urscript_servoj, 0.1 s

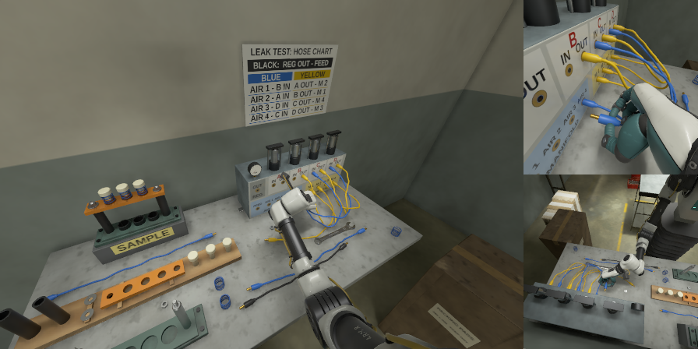R joints 28 12 77 -27 -70 95, 603 -424 922, 54 0 -84, 8 -100 5, 2, tips 17 34 107, 18 58 109, 6 45 62, -10 43 56, -22 41 51. Torso joints 379. Base. Head -22 33. Camera 84 -38 1499, 76 -31 -56, -38 -93 1
servoj([0.4873, 0.2062, 1.3384, -0.4739, -1.2273, 1.6626])
rq_move(249)
set_thumb([0.017, 0.034, 0.107])
set_index([0.018, 0.058, 0.109])
set_middle([0.006, 0.045, 0.062])
set_ring([-0.010, 0.043, 0.056])
set_little([-0.022, 0.041, 0.051])
set_torso([0.379])
set_base([0.000, 0.000, 0.0000])
set_head([-0.3847, 0.5779])

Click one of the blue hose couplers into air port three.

servoj([0.5165, 0.1853, 1.1856, -0.5209, -1.1168, 1.7297])
rq_move(255)
set_thumb([0.021, 0.059, 0.088])
set_index([0.025, 0.031, 0.088])
set_ring([-0.011, 0.043, 0.056])
set_little([-0.021, 0.041, 0.052])
set_base([0.000, 0.000, -0.0004])
